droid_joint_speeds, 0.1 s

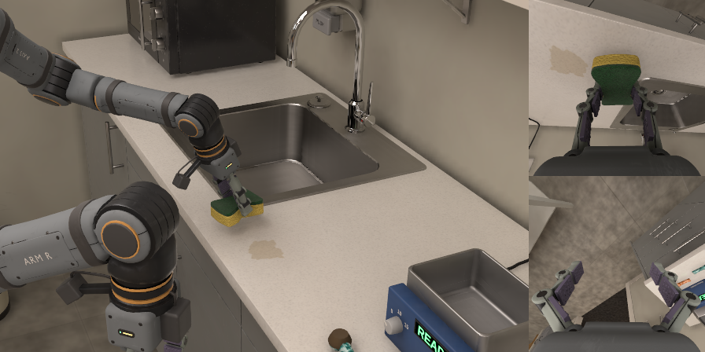R joints 56 0 60 0 -116 0, 641 -215 1141, 0 0 -100, 0 100 0, 106. L joints -7 51 101 30 -81 69, 448 498 976, 20 32 -93, -86 52 0, 45. Torso joints 875. Camera 991 -800 1772, -31 83 -46, 94 35 0

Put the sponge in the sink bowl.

[0.00, 0.00, -0.01, 0.00, 0.00, 0.00, 0.00, 0.08, 0.19, -0.22, 0.18, 0.04, 0.13, 0.59, 0.000]
